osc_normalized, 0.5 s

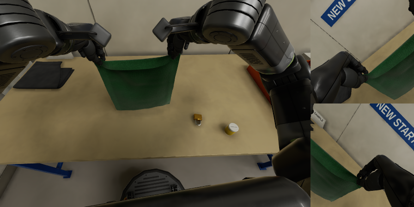R 434 -117 357, 29 2 -96, 94 17 29, 2, tips 15 37 126, 21 53 127, 4 55 127, -13 47 121, -28 48 109. L 433 108 357, 30 -3 -95, -94 17 -30, 0, tips 16 -38 125, 23 -52 126, 3 -50 125, -13 -47 121, -27 -49 110. Base. Head -8 52. Camera 82 -11 586, 58 -9 -81, -14 -99 0

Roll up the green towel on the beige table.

[-0.004, 0.001, 0.003, -0.002, -0.010, -0.001, 1.00, 0.000, 0.000, 0.000, 0.000, 0.000, 0.000, 0.000, 0.000, 0.000, 0.000, 0.000, 0.000, 0.000, 0.000, 0.000, -0.003, 0.001, 0.000, 0.000, 0.000, 0.000, 1.00, 0.000, 0.000, 0.000, 0.000, 0.000, 0.000, 0.000, 0.000, 0.000, 0.000, 0.000, 0.000, 0.000, 0.000, 0.000, 0.000, 0.000, 0.000, 0.000, 0.000]
